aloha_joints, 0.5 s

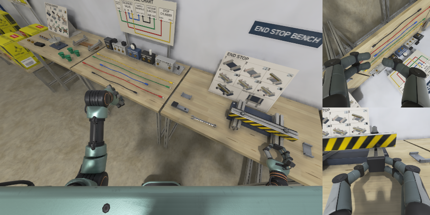R joints -41 43 81 -99 -45 -111, 331 -629 901, 85 -51 -12, -51 -86 -1, 34, tips 0 -25 145, 12 25 146, -12 26 146. L joints 9 2 115 0 -79 -149, 592 249 1037, 70 2 -72, 61 50 61, 23, tips 0 20 130, 12 -19 131, -12 -19 130. Torso joints 820. Base. Head 0 54. Camera 124 -2 1572, 58 0 -81, 0 -100 0
[0.152, 0.035, 2.001, 0.008, -1.383, -2.598, 0.18, 0.000, 0.020, 0.130, 0.012, -0.019, 0.131, -0.012, -0.019, 0.130, -0.724, 0.750, 1.422, -1.724, -0.787, -1.936, 0.27, 0.000, -0.025, 0.145, 0.012, 0.025, 0.146, -0.012, 0.026, 0.146, 0.820, 0.000, 0.000, 0.000, -0.001, 0.948]

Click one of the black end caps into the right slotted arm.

[0.156, 0.031, 1.995, 0.004, -1.382, -2.601, 0.18, 0.000, 0.021, 0.130, 0.012, -0.019, 0.131, -0.012, -0.019, 0.130, -0.685, 0.750, 1.393, -1.733, -0.763, -1.927, 0.15, 0.000, 0.001, 0.134, 0.012, 0.003, 0.139, -0.012, 0.004, 0.139, 0.820, 0.000, 0.000, 0.000, -0.003, 0.947]
